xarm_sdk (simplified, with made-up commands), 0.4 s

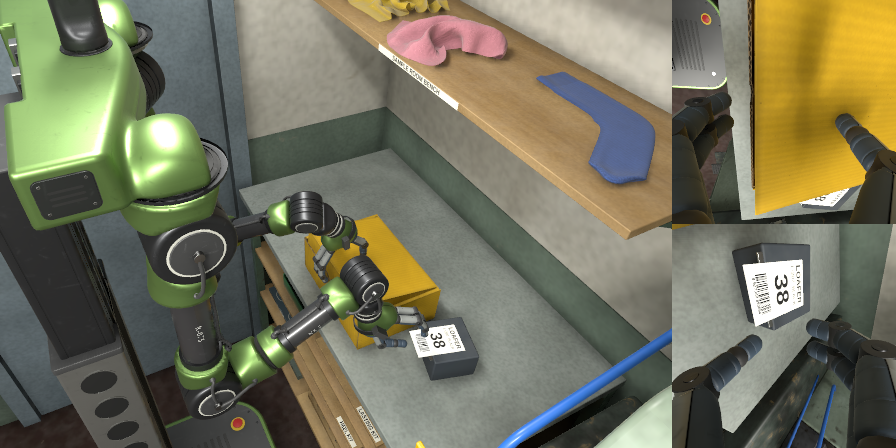R 503 -242 1011, 71 -21 -67, 64 -18 74, 41, tips 0 -29 145, 12 29 146, -12 29 146. L 464 15 1008, 12 0 -99, 99 1 12, 96, tips 0 58 145, 12 -55 146, -12 -55 147. Base. Camera 17 -794 1975, 35 66 -67, 90 -45 2
right.set_servo_cartesian([502.7, -242.1, 1011.4, 132.0, 0.3, 74.1])
right.set_gripper_position(276)
right.move_thumb(0.0, -29.3, 145.5)
right.move_index(11.5, 28.5, 146.3)
right.move_middle(-11.5, 28.8, 146.4)
left.set_servo_cartesian([463.8, 14.7, 1007.9, 173.0, -0.2, 90.5])
left.set_gripper_position(648)
left.move_thumb(0.0, 58.0, 145.1)
left.move_index(11.5, -55.2, 146.2)
left.move_middle(-11.5, -55.3, 146.5)
base.move(0.0, 0.0, 0.0)

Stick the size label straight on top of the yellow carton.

right.set_servo_cartesian([518.8, -225.8, 972.3, 132.0, 0.3, 74.2])
right.set_gripper_position(181)
right.move_thumb(0.0, -21.2, 145.4)
right.move_index(11.5, 22.0, 146.3)
right.move_middle(-11.5, 21.9, 146.3)
left.set_servo_cartesian([462.2, 14.6, 988.8, 179.1, 0.0, 90.5])
left.set_gripper_position(671)
left.move_thumb(0.0, 61.5, 144.5)
left.move_index(11.5, -56.2, 146.1)
left.move_middle(-11.5, -55.2, 146.5)
base.move(0.1, 0.0, 0.0)
